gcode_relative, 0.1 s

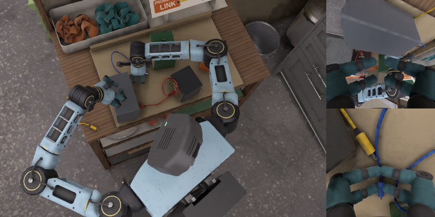R 501 -199 887, 0 0 -100, 79 -61 1, 0, tips 19 -6 108, 19 6 108, -19 11 109, -19 -11 108. L 435 -45 1062, 1 -65 -76, 100 1 0, 12, tips 19 14 109, 19 -14 109, -19 -14 109, -19 14 109. Base. Camera -2 204 2285, 21 -26 -94, -65 -76 7

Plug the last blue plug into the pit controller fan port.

T1 G91 G1 X0.0 Y0.0 Z0.0 A0.0 B0.0 C0.0 S0.4
T2 G91 G1 X0.0 Y0.0 Z0.0 A0.0 B0.0 C0.0 S12.4
